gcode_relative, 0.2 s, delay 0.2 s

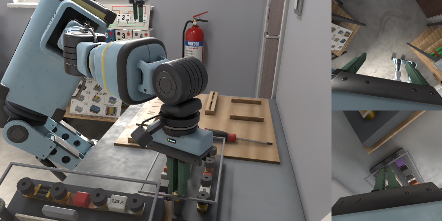R 205 -867 888, 0 -1 -100, -61 79 -1, 9. L 419 369 1046, 0 0 -100, 0 -100 0, 110. Base. Camera 31 -1338 1255, 28 88 -39, 95 -30 0

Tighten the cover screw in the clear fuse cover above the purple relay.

T1 G91 G1 X0.4 Y-0.3 Z0.0 A0.1 B0.0 C-23.6 S0.0
